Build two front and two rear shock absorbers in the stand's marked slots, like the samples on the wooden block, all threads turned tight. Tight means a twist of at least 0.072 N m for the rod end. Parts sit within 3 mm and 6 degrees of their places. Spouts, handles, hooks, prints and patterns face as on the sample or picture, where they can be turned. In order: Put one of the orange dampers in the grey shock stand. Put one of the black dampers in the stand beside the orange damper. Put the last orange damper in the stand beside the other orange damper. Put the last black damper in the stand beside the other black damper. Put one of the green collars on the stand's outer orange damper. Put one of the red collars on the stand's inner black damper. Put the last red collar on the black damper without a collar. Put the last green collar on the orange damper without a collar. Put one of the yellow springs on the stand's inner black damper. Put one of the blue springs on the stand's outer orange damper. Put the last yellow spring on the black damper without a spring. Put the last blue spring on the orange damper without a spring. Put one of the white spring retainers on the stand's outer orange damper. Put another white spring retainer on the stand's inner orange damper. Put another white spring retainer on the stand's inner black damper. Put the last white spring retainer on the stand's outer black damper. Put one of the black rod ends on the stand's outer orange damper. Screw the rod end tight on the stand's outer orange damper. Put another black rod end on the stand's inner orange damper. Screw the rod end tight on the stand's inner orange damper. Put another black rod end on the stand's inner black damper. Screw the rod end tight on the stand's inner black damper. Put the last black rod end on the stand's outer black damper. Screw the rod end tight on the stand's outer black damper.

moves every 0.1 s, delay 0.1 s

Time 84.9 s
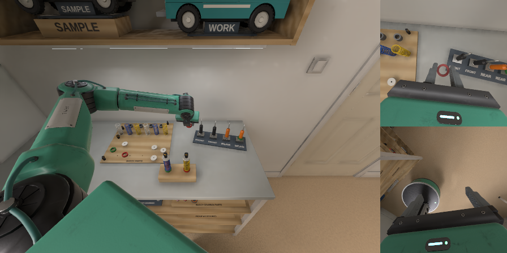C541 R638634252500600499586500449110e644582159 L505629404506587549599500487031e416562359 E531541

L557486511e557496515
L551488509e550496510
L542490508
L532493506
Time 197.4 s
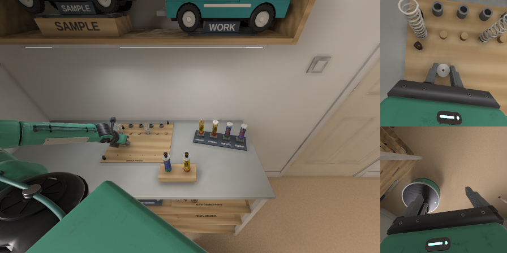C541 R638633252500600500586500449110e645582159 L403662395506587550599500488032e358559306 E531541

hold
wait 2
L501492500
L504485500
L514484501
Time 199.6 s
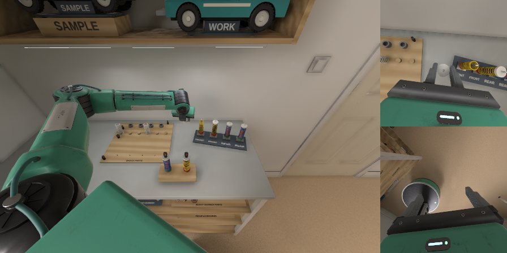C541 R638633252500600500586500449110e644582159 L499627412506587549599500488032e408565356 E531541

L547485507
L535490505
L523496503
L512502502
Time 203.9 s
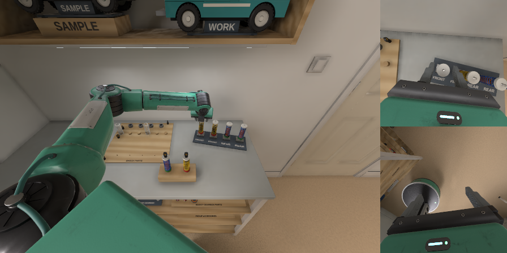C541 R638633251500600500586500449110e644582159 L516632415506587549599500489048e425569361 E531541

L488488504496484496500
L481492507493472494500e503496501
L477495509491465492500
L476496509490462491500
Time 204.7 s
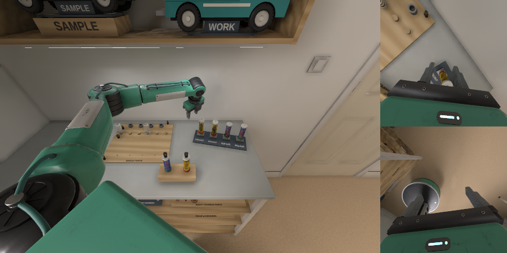C541 R638633251500600500586500449110e644582159 L500628421491597524567488573048e424570361 E531541

L477500509492461492500e500501500
L477501509493461493500
L477503509494460493500
L477505509495460494475
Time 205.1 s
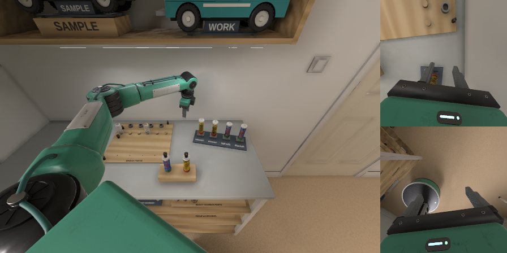C541 R638633251500600500586500449110e644582159 L491629425493599508514493599048e423571360 E531541

L477507510496460494500
L477508511497460495500
L477511511498459496500e497504499
L478512511499459497500
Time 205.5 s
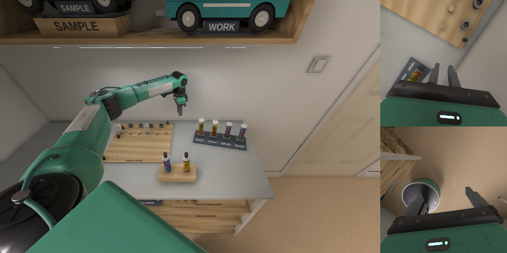C541 R638633251500600500586500449110e644582159 L481633430498600500456499590023e420573359 E531541

L477513512500459499500
L477515511500459499500
L477516511501459500500
L476517512501459500500
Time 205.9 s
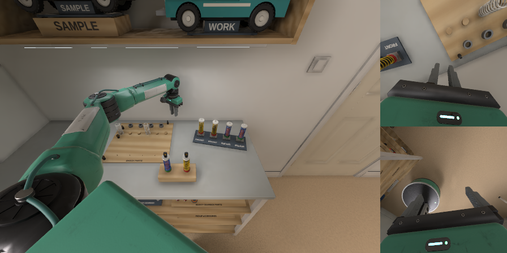C541 R638633251500600500586500449110e644581159 L472639435500600500413500549023e419576358 E531541

L476517511500459500500e503505500
L478516511500461500500
L481516509501467500500
L485517506501474500500
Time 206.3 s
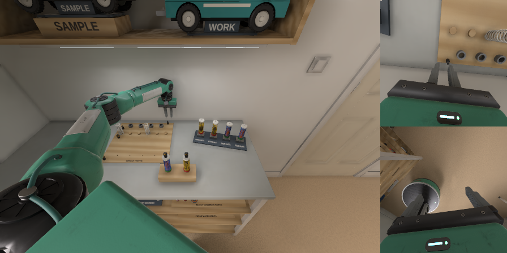C541 R638633251500600500586500449110e644582159 L463647440500600500400500495023e419579358 E531541

L491513504500484500500
L497509501
L500505499500499500500
L500502499
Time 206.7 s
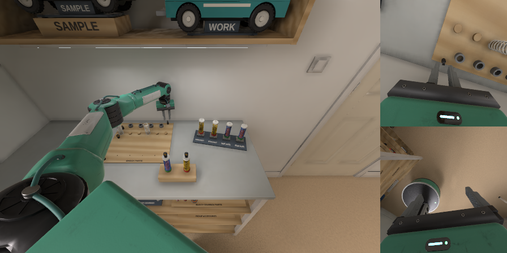C541 R638633251500600499586500449110e644582159 L461652441500600499402500481023e420581358 E531541

hold
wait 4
L500499498
hold
hold
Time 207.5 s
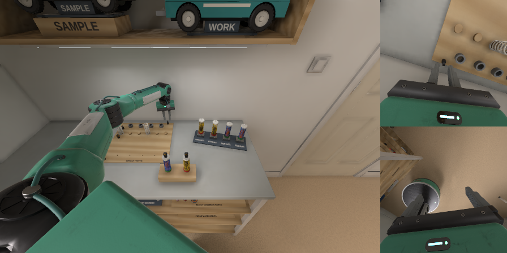C541 R638633251500600500586500449110e645582159 L461652441500600499402500481023e420582358 E531541

hold
L500505499500496500500
L500512498501493500500
L500516498
L498515499500498501500
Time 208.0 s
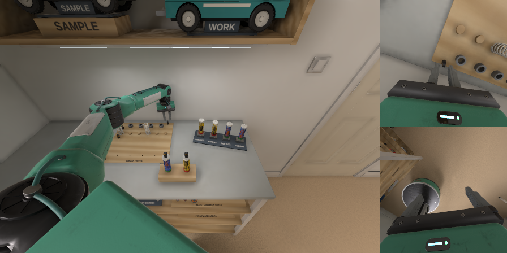C541 R638633251500600500586500449110e644582159 L461656441500600500403500475023e421584358 E531541

L499511499
L499505499500499500500
L500501499
hold
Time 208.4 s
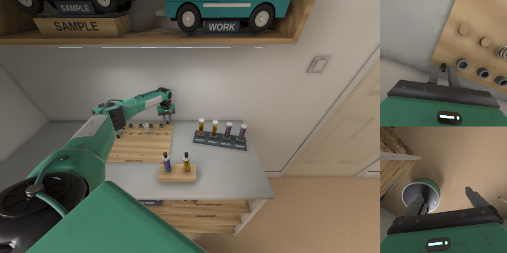C541 R638633251500600500586500449110e644582159 L461660441500600500403500474023e422585357 E531541

hold
L500499499500500500478
hold
hold
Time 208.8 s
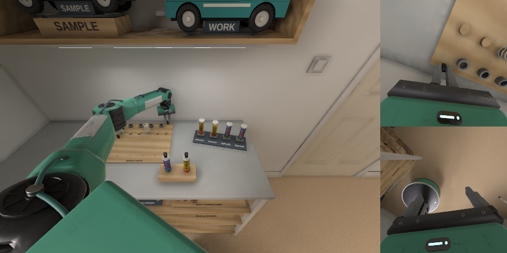C541 R638633251500600499586500449110e644582159 L461660441500600500403500474007e423585358 E531541

hold
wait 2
L500492499
L503486498500502500500
L513484497500505500500
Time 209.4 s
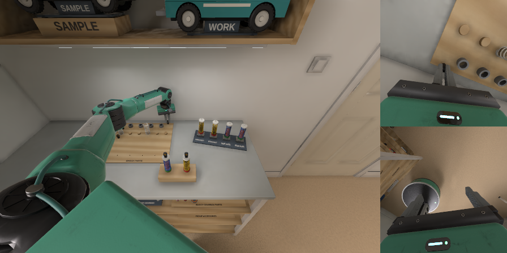C541 R638633251500600499586500449110e645582159 L461657441500600500403500475007e422584358 E531541

L525485497500509500500e513493504
L540483495500515500500e522491508
L552481494500519500500
L558479493500521500500
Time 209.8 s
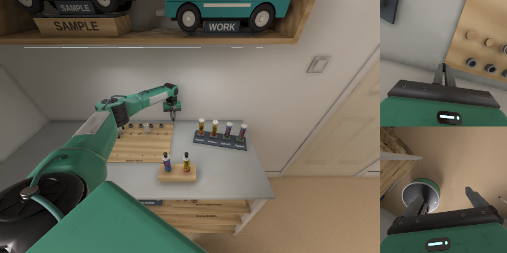C541 R638633251500600499586500449110e645582159 L477651439500600500400500494007e429581360 E531541

L560478493500522500500
L560478492500523500500
L560478490500523499500
L559479487500523499500
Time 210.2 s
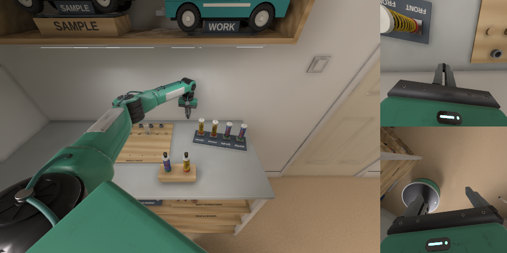C541 R638633251500600499586500449110e644582159 L503642436500600500404500527007e445578362 E531541

L559479485500523500500e545489500
L558480481500524500500e544488499
L558479478501524500500e541489497
L556480475500523499500e540491495
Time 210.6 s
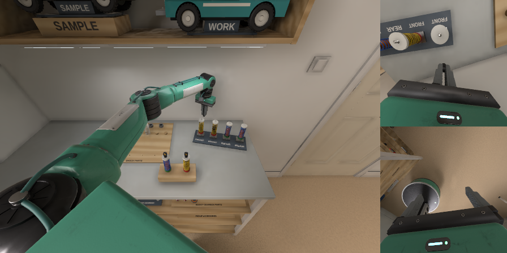C541 R637633251500600500586500449110e644581159 L527633429499600500419499559007e461574362 E531541

L555481472500523499500
L553482469500523500500
L552482467500523500500
L551482466500523500500
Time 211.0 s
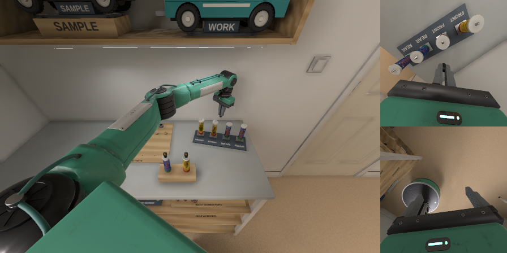C541 R637633251500600499586500449110e644581159 L551626416500600500443500582007e476571359 E531541

L548483467500522499500e538490488
L543485470500520499500
L537488474500517500500
L527494480500512500500
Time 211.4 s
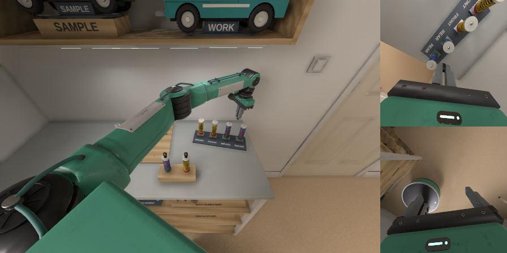C541 R637633251500600500586500449110e644582159 L570620404500600500470500595007e490567355 E531541

L518498486500509500500
L508503493500505499500
L502506497
L498505499
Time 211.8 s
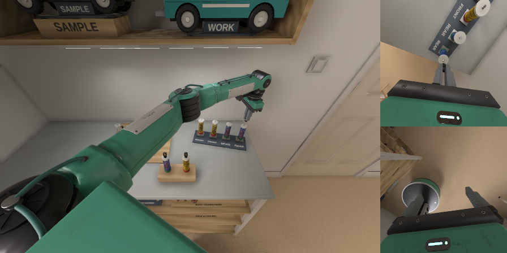C541 R637633251500600500586500449110e644582159 L575621401500600500478500597007e494568352 E531541

L498502499500500500500
hold
hold
hold
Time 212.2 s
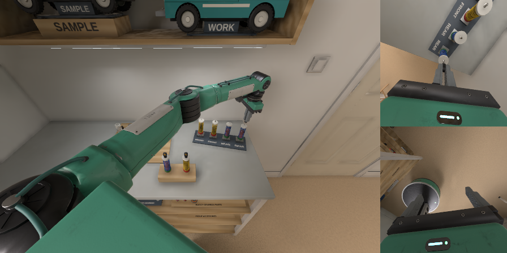C541 R637633251500600500586500449110e644582159 L575622401500600500478500598007e495568352 E531541

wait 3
L497500499
hold
L497499500
hold
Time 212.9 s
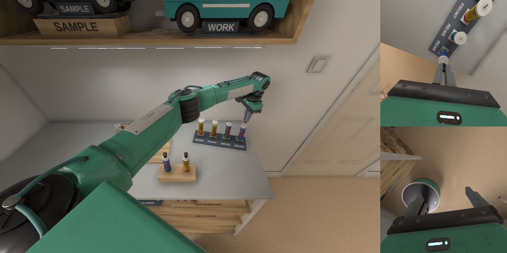C541 R637633251500600500586500449110e644582159 L575622401500600500478500597007e494568352 E531541

L498499499
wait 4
L498500499
L497502498
L496503497
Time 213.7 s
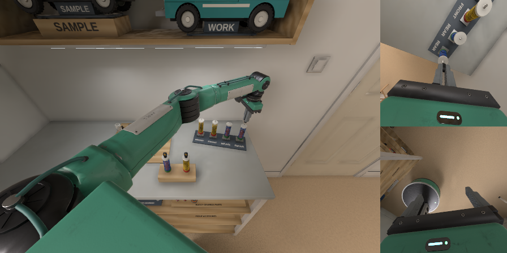C541 R637633251500600500586500449110e644582159 L575623401500600500478500597007e494569353 E531541

L497504498
L497504499
L498504499
L498503500
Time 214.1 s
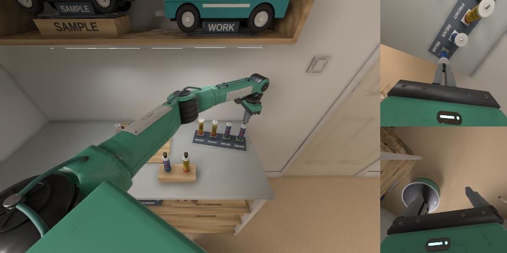C541 R637633251500600500586500449110e644582159 L574625400500600500478500597007e493570353 E531541

L499504500
L499504499
L498504499
L498503499
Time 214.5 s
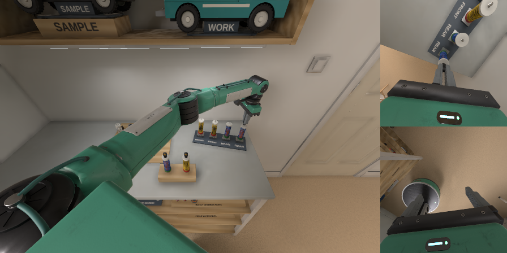C541 R637633251500600500586500449110e644582159 L574627400500600500478500598007e493571353 E531541

hold
L498500499
hold
hold
L498500499499515500500
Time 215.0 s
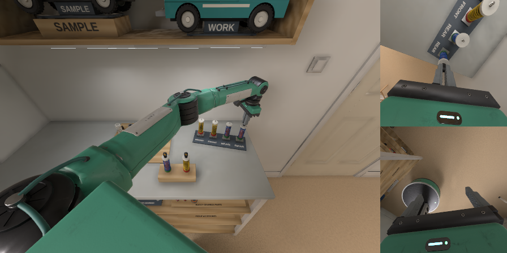C541 R637633251500600500586500449110e644582159 L574627400500600500478500598007e493571353 E531541

L498500499499533500500
L499500499500547500500e506496498
L499500499500556500500
L499500499500561500500
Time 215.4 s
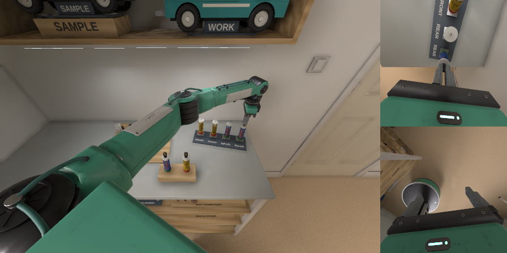C541 R637633252500600500586500449110e644582159 L574627400500600500539500592007e494570353 E531541

L499500499500562500500
L499500499500562500500
L499500499500561500500e503498497
L499500499499556500500
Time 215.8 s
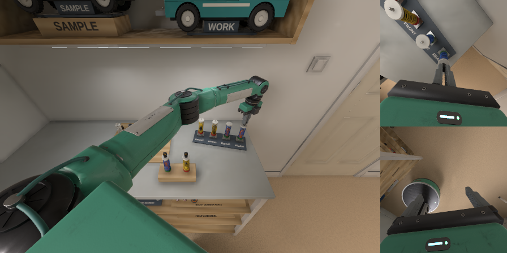C541 R637633252500600500586500449110e644582159 L575627400500600501596500528007e494570353 E531541

L499500499499548500500
L499500499500536500500
L498500499500524499518
L498500499499512499500
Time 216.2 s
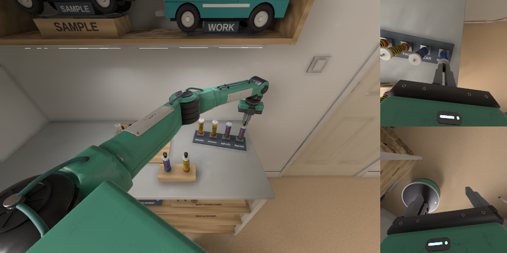C541 R637633252500600500586500449110e644582159 L575627401500600500596500474017e494570353 E531541

hold
L499498499500500500500
hold
hold
